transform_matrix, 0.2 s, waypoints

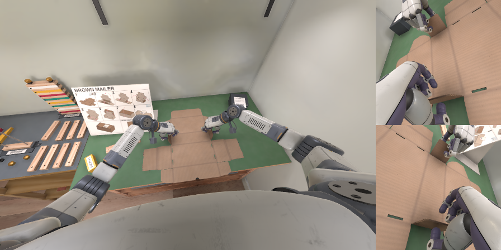R 513 -208 40, 0 0 -100, 27 96 0, 17, tips 17 24 106, 17 69 108, 6 43 74, -10 40 65, -22 40 58. L 515 39 40, 0 -1 -100, -25 97 -1, 18, tips 17 -24 107, 17 -70 107, 7 -44 74, -10 -40 66, -21 -39 59. Base. Head -9 54. Camera 122 -11 704, 58 -9 -81, -15 -99 0
right matrix: -0.963 0.271 -0.003 0.513 0.271 0.963 0.004 -0.208 0.004 0.003 -1.000 0.040; gripper: 0.017; thumb: 0.017 0.024 0.106; index: 0.017 0.069 0.108; middle: 0.006 0.043 0.074; ring: -0.010 0.040 0.065; little: -0.022 0.040 0.058
left matrix: -0.968 -0.251 0.004 0.515 -0.251 0.968 -0.005 0.039 -0.003 -0.006 -1.000 0.040; gripper: 0.018; thumb: 0.017 -0.024 0.107; index: 0.017 -0.070 0.107; middle: 0.007 -0.044 0.074; ring: -0.010 -0.040 0.066; little: -0.021 -0.039 0.059
base: 0.000 0.000 0.000
head: -0.150 0.950

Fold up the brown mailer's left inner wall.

right matrix: -0.963 0.271 -0.002 0.512 0.271 0.963 0.004 -0.207 0.003 0.003 -1.000 0.058; thumb: 0.017 0.023 0.107; middle: 0.006 0.044 0.074; little: -0.022 0.040 0.059
left matrix: -0.968 -0.251 0.005 0.514 -0.251 0.968 -0.005 0.040 -0.003 -0.006 -1.000 0.059; thumb: 0.017 -0.024 0.106
head: -0.149 0.948
